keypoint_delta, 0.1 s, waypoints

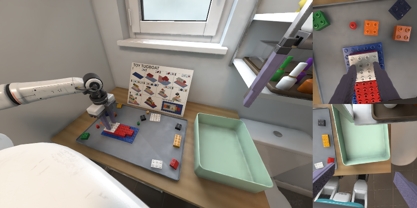R 281 156 160, 0 100 0, 85 0 -52, 128. L -251 459 369, 0 100 0, 28 0 96, 37. Base. Head 31 40. Camera 513, 0 64 76, 100 0 0

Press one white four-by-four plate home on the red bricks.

R500499499500499500500499500 L499496499503500501502500501 B500500500 E499500
